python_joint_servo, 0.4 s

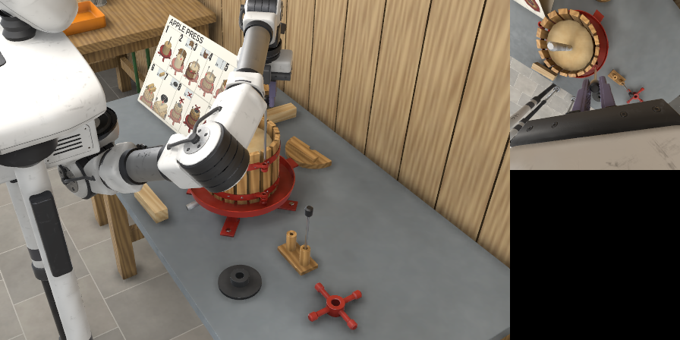R joints 73 114 -62 112 -57 95 -1, 635 -31 361, 11 11 -99, 76 -64 1, 17. Torso joints 575. Base. Camera 11 -989 1048, 42 67 -61, 85 -53 0
arm.servo_j([1.273, 1.992, -1.088, 1.958, -0.992, 1.658, -0.011])
arm.gripper.move(0.017)
torso.move(0.575)
base.move(0.000, 0.000, 0.000)

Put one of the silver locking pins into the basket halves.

arm.servo_j([1.258, 1.946, -1.080, 1.985, -1.036, 1.682, 0.021])
arm.gripper.move(0.000)
